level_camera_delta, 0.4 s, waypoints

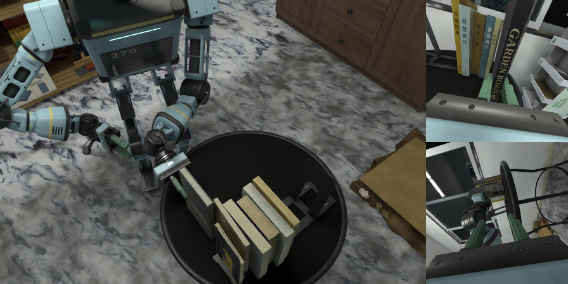R -346 1036 750, 80 0 -60, -1 100 -1, 50. L -105 973 539, 57 18 -80, -82 1 -57, 20. Base. Camera 1100, -2 80 60, 100 3 0

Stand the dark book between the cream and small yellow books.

R501499501500500500500 L517500502501501502480 B500500500
